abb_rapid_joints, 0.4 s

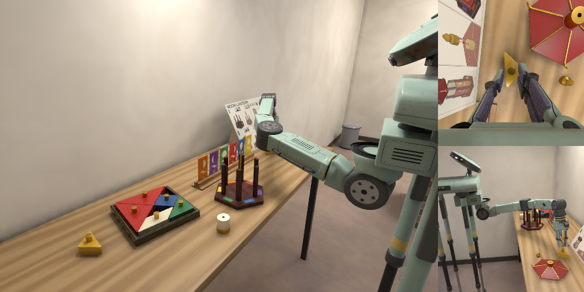R joints 8 99 81 62 82 85 13, 724 -484 79, 3 -31 -95, -100 -9 0, 28. Torso joints 619. Base. Camera 230 751 517, 53 -78 -34, -83 -56 0
MoveAbsJ [8.5,98.7,81.1,61.8,82.2,84.6,13.4], vmax, fine, tool0;
g_MoveTo 27.7;
Set_torso [619.0];
Set_base [0.0,0.0,0.0];

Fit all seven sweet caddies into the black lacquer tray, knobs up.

MoveAbsJ [9.0,97.0,82.5,62.1,83.5,82.8,13.2], vmax, fine, tool0;
Set_base [-0.1,0.0,0.0];
